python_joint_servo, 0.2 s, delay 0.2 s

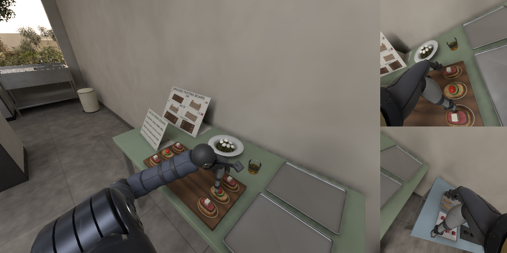R joints 100 65 -77 120 -106 86 -125, 501 -260 313, 0 0 -100, 100 0 0, 96, tips 15 -12 123, 21 106 124, 4 106 125, -13 107 122, -28 104 102. L joints 10 48 -6 130 32 -92 53, 471 312 122, 5 -13 -99, -94 -35 0, 96, tips 15 12 123, 24 -106 124, 6 -105 125, -10 -40 66, -21 -39 60. Torso joints 733. Base. Camera 107 70 619, 54 67 -51, 78 -63 0
right.servo_j([1.740, 1.136, -1.341, 2.103, -1.843, 1.496, -2.187])
right.gripper.move(0.096)
right.move_thumb(0.015, -0.012, 0.123)
right.move_index(0.021, 0.106, 0.124)
right.move_middle(0.004, 0.106, 0.125)
right.move_ring(-0.013, 0.107, 0.122)
right.move_little(-0.028, 0.104, 0.102)
left.servo_j([0.177, 0.830, -0.104, 2.263, 0.558, -1.603, 0.926])
left.gripper.move(0.096)
left.move_thumb(0.015, 0.012, 0.123)
left.move_index(0.024, -0.106, 0.124)
left.move_middle(0.006, -0.105, 0.125)
left.move_ring(-0.010, -0.040, 0.066)
left.move_little(-0.021, -0.039, 0.060)
torso.move(0.733)
base.move(0.000, 0.000, 0.000)

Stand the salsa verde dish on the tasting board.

right.servo_j([1.740, 1.135, -1.341, 2.101, -1.844, 1.495, -2.188])
left.servo_j([0.222, 0.845, -0.120, 2.249, 0.592, -1.625, 0.890])
left.gripper.move(0.092)
left.move_thumb(0.015, 0.001, 0.124)
left.move_index(0.024, -0.096, 0.125)
left.move_middle(0.006, -0.100, 0.125)
left.move_little(-0.022, -0.039, 0.059)
